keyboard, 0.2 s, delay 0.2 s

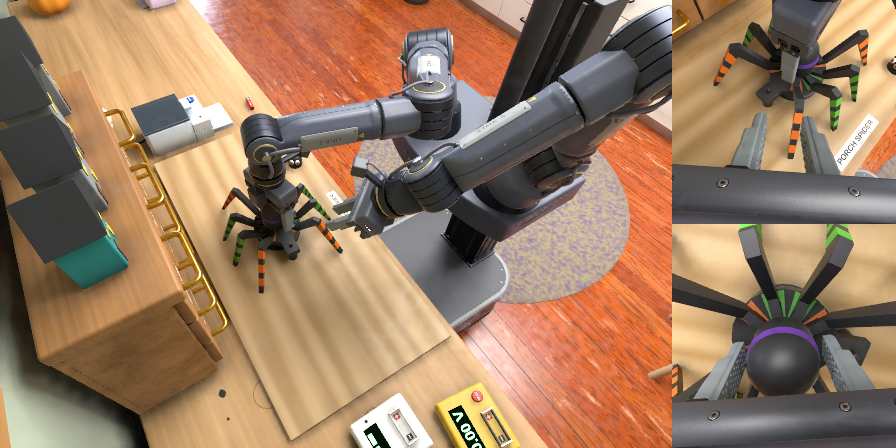R -129 744 548, 0 100 0, 71 0 -70, 69. L 4 654 477, -66 71 23, 33 0 94, 30. Base. Camera 821, 0 82 58, 100 0 0

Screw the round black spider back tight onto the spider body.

R> r2 q23
